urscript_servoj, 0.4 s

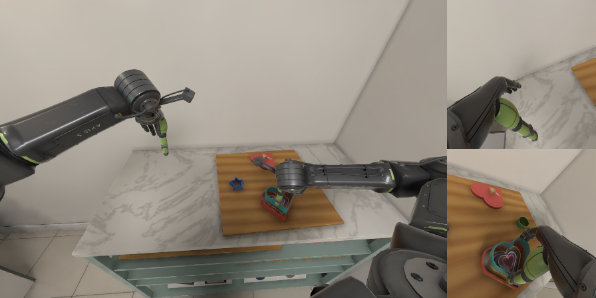R joints 70 77 -88 135 43 -101 124, 352 -372 80, 0 1 -100, 43 -90 -1, 88, tips 15 -4 125, 24 98 125, 6 100 125, -10 42 56, -22 42 51. L joints 97 13 -80 83 -119 89 -112, 569 -10 272, 0 0 -100, -100 0 0, 96, tips 15 12 123, 21 -106 124, 4 -106 125, -13 -107 122, -28 -104 102. Torso joints 463. Base. Camera 103 -34 583, 72 -29 -63, -37 -93 0
servoj([1.2143, 1.3395, -1.5350, 2.3571, 0.7559, -1.7633, 2.1558]) # right
rq_move(21) # right
set_thumb([0.015, -0.004, 0.125]) # right
set_index([0.024, 0.098, 0.125]) # right
set_middle([0.006, 0.100, 0.125]) # right
set_ring([-0.010, 0.042, 0.056]) # right
set_little([-0.022, 0.042, 0.051]) # right
servoj([1.6994, 0.2233, -1.3989, 1.4420, -2.0757, 1.5498, -1.9617]) # left
rq_move(0) # left
set_thumb([0.015, 0.012, 0.123]) # left
set_index([0.021, -0.106, 0.124]) # left
set_middle([0.004, -0.106, 0.125]) # left
set_ring([-0.013, -0.107, 0.122]) # left
set_little([-0.028, -0.104, 0.102]) # left
set_torso([0.463])
set_base([0.000, 0.000, 0.0000])

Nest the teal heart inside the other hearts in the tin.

servoj([1.2109, 1.3302, -1.5354, 2.3584, 0.7576, -1.7690, 2.1638]) # right
rq_move(60) # right
set_thumb([0.015, 0.009, 0.126]) # right
set_index([0.024, 0.092, 0.126]) # right
set_middle([0.006, 0.094, 0.126]) # right
set_ring([-0.011, 0.042, 0.056]) # right
set_little([-0.021, 0.041, 0.052]) # right
set_base([0.000, 0.000, 0.0002])
